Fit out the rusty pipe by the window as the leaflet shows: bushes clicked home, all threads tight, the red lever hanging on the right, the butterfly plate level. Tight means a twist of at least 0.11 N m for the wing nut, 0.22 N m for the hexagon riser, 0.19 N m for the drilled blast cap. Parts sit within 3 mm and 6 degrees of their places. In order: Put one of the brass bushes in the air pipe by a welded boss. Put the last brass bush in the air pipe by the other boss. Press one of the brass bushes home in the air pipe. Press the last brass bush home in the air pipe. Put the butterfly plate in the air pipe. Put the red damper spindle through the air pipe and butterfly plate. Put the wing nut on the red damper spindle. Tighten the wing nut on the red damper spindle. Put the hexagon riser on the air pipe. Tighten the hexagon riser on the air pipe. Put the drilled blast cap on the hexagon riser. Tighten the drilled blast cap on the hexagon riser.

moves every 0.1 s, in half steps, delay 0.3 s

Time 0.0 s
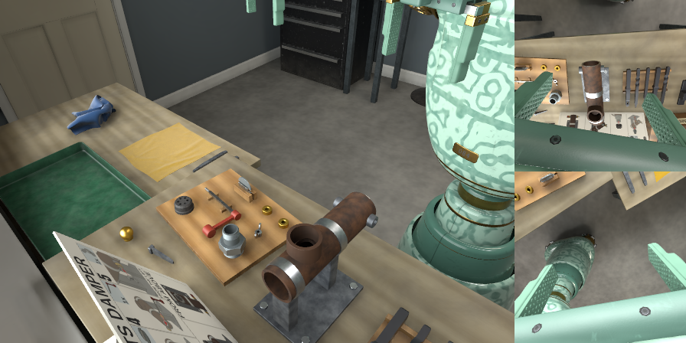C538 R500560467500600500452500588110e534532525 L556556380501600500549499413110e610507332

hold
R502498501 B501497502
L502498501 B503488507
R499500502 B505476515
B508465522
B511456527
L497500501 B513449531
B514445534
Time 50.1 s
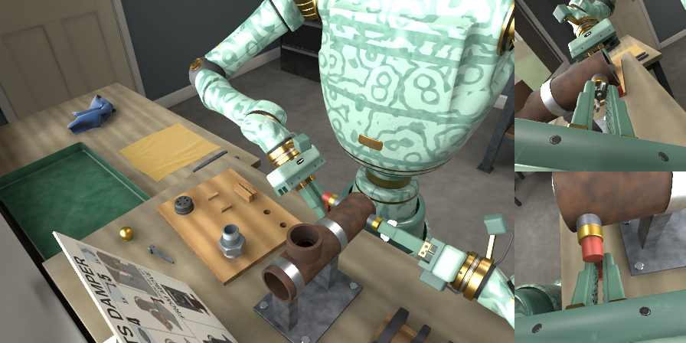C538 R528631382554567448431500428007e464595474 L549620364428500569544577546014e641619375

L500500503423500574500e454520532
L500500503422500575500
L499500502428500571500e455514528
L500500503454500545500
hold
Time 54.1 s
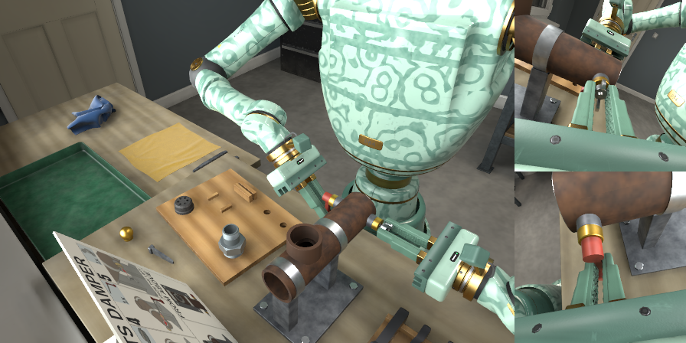C538 R528631382554567448431500428007e464595474 L549620364428500569569487571014e648610365

L502500501422502576500e464532538
L502500501423500577500
L500500503423500577500
L500500503422500576500e457524535
L500500503422500576500
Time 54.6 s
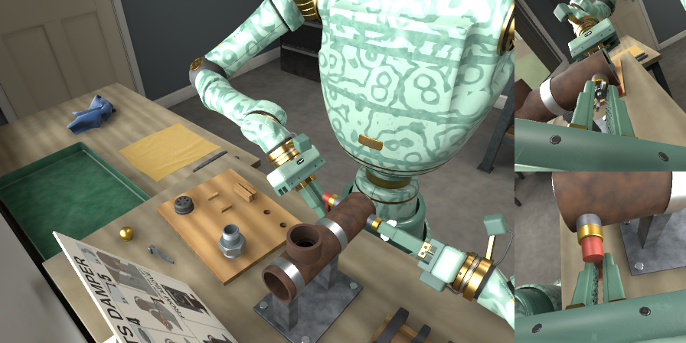C538 R528631382554567448431500428007e464595474 L549620364428500569545576547014e641619375

L500500503422500576500e454520532
L500500503422500575500
L500500503428500571500e455514528
L500500503454500545500
L500500503481500518500
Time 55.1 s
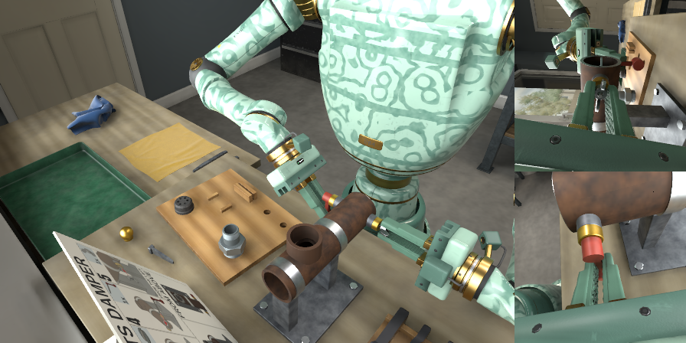C538 R528631382554567448431500428007e464595474 L549620364428500569481596480014e630625384

hold
hold
L500500503501502498533
hold
L502500501501500498500
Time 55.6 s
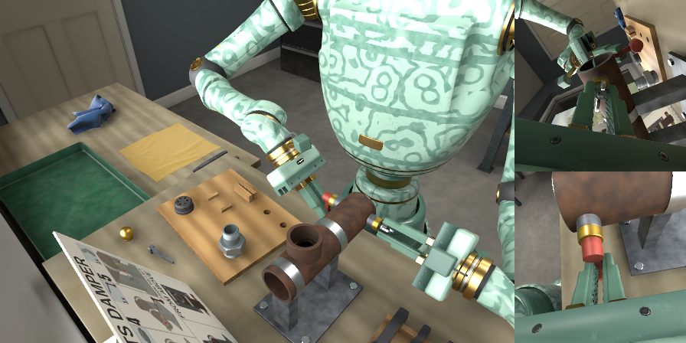C538 R528631382554567448431500428007e464595474 L549620364428500569456578455014e624627388

hold
L500498500507500495500
L500498500533500468500e517494488
L501500498564500439500
L503500500580500423500e547484471
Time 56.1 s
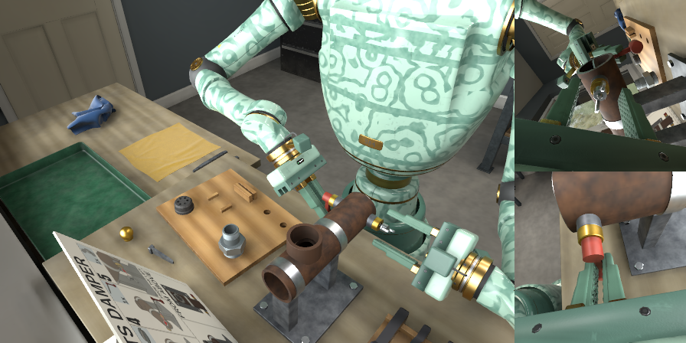C538 R528631382554567448431500428007e464595474 L549620365428500569458579457047e624627388

L503500500582500420500
L500498500582500420500e543480468
L500500500584500421500
L501498498584500421500e539474464
L501500498582500420500
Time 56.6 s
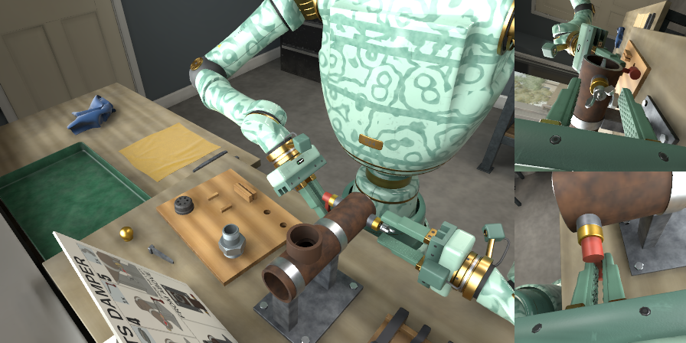C538 R528631382554567448431500428007e464595474 L549620365428500570512598512047e633624382

L501500498582500420500
L503500500581498421500e532468464
L503498500581498421500
L500498500582500420500
L501500498584500421500
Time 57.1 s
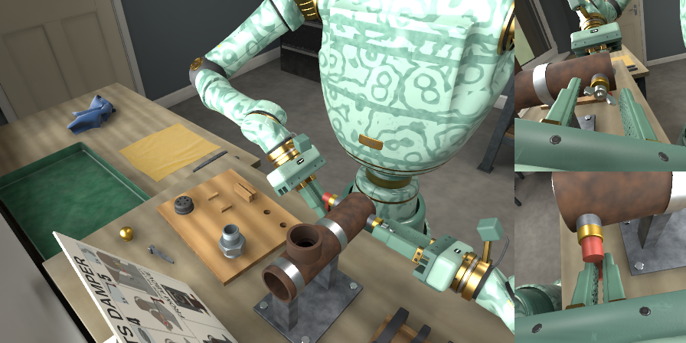C538 R528631382554567448431500428007e464595474 L549620364428500570568524570047e645615370

L503500497580498423500e517466470
L501500498566498437500
L502500501546500455460
L502500501526500474460
L501498498509500492461
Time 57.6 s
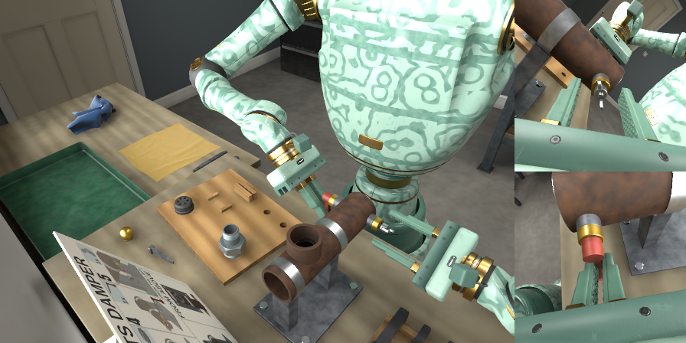C538 R528631382554567448431500428007e464595474 L549620364428500569554437556047e649607362

hold
L501500498495500506500
L500500500468500531500
L500500500440500559500
L500500500424500572500
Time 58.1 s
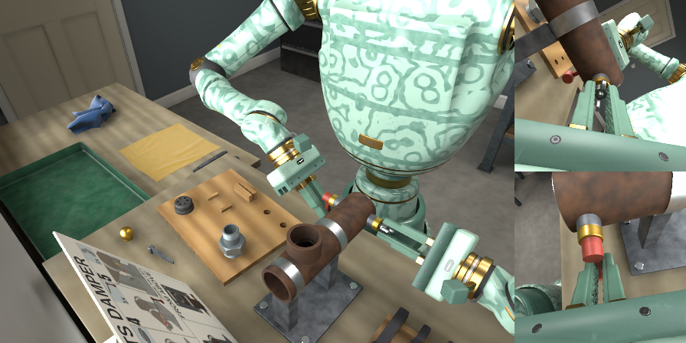C538 R528631382554567448431500428007e464595474 L549620365428500570544423545014e650604360

L502500501423500574500
L502498501423500574500e479540539
L502500501423500577500
L500500500423500577500
L500498500424500575500
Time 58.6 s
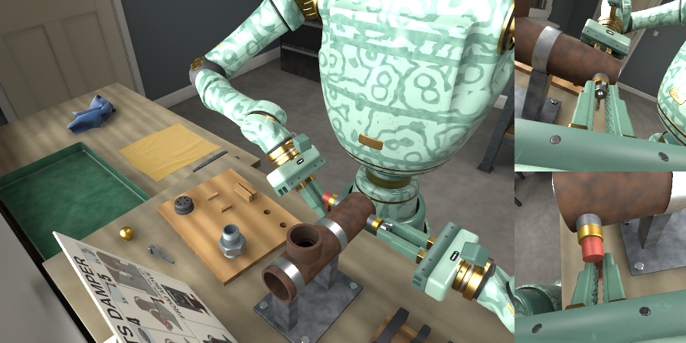C538 R528631382554567448431500428007e464595474 L549620365428500569569489572014e648610365

L502498501423500574500e464532538
L500498503423500574500
L500500503423500577500
L500500503423502577500e457524535
L500500503423500574500
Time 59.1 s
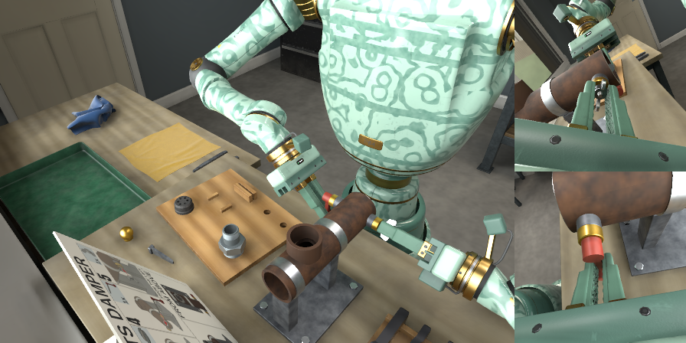C538 R528631382554566448431500428007e464595474 L549620364428500569544577546014e641619375

L500500503423500574500e455520533
L500500503423500574500
L500500503428500571500e456514526
L500500503454502545500
hold
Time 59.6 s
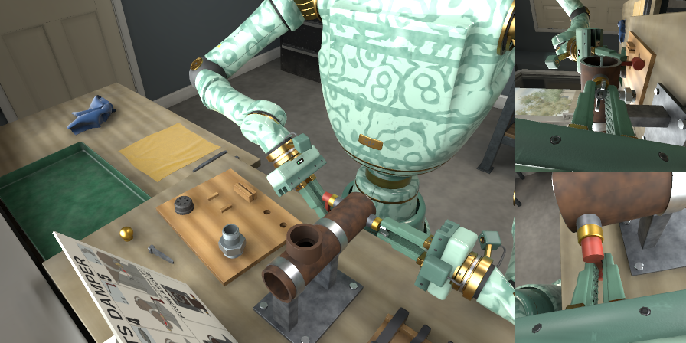C538 R528631382554567448431500428007e464595474 L548620364428500569474593473014e628626386

L500500503497500503500
hold
hold
L500500503501502498533
hold
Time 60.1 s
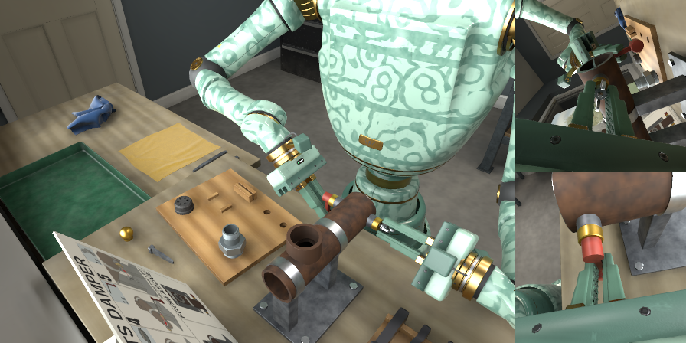C538 R528631382554567448431500428007e464595474 L548620364428499569456578455014e624627388

hold
hold
L501500498505500494500
L501500498533500468500e518496491
L503500500564500439500
